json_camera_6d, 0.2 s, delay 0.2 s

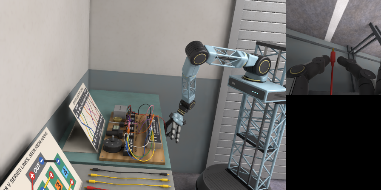R 169 281 2019, -57 82 6, 38 32 -87, 17, tips 0 -20 176, 30 119 162, 0 20 178, -30 124 157. Base. Camera 1612, 8 -94 -32
{"arm": {"position": [0.169, 0.281, 2.019], "rotation": [0.727, 0.476, 0.495, 0.377, 0.325, -0.867], "gripper": 0.017, "thumb": [0.000, -0.020, 0.176], "index": [0.030, 0.119, 0.162], "middle": [0.000, 0.020, 0.178], "ring": [-0.030, 0.124, 0.157]}, "base": [0.000, 0.000, 0.000]}

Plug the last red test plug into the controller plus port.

{"arm": {"position": [0.169, 0.281, 2.019], "rotation": [0.727, 0.477, 0.495, 0.377, 0.325, -0.867], "gripper": 0.000, "thumb": [0.000, -0.016, 0.175], "index": [0.030, 0.125, 0.156], "middle": [0.000, 0.016, 0.177], "ring": [-0.030, 0.124, 0.157]}, "base": [0.000, 0.000, 0.000]}
